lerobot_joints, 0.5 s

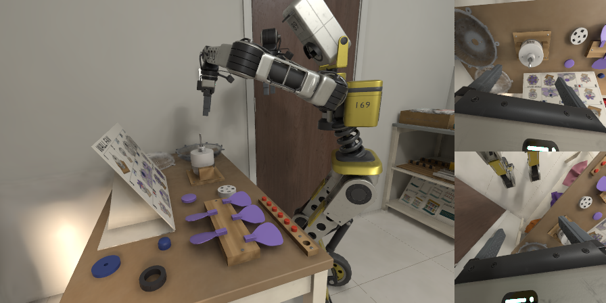R joints 119 5 -75 98 -58 102 -80, 275 48 343, 0 0 -100, 0 100 0, 110. L joints 117 41 -99 91 101 -95 72, 496 211 285, 17 5 -98, -41 91 -3, 110. Torso joints 380. Base. Camera 54 1016 371, 39 -88 -28, -92 -39 -6
{"right_j1.pos": 119.2, "right_j2.pos": 5.3, "right_j3.pos": -74.8, "right_j4.pos": 98.1, "right_j5.pos": -58.0, "right_j6.pos": 101.6, "right_j7.pos": -79.9, "right_grip.pos": 100, "left_j1.pos": 117.0, "left_j2.pos": 41.5, "left_j3.pos": -98.7, "left_j4.pos": 90.7, "left_j5.pos": 101.2, "left_j6.pos": -94.7, "left_j7.pos": 72.4, "left_grip.pos": 100, "t1.pos": 379.7, "forward.pos": 0.0, "left.pos": 0.0, "turn_left.pos": 0.0}

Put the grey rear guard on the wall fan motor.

{"right_j1.pos": 119.2, "right_j2.pos": 5.3, "right_j3.pos": -74.7, "right_j4.pos": 98.0, "right_j5.pos": -58.0, "right_j6.pos": 101.7, "right_j7.pos": -79.9, "right_grip.pos": 100, "left_j1.pos": 118.6, "left_j2.pos": 39.3, "left_j3.pos": -100.9, "left_j4.pos": 88.4, "left_j5.pos": 103.0, "left_j6.pos": -96.2, "left_j7.pos": 77.8, "left_grip.pos": 100, "t1.pos": 378.8, "forward.pos": 0.0, "left.pos": 0.0, "turn_left.pos": 0.0}
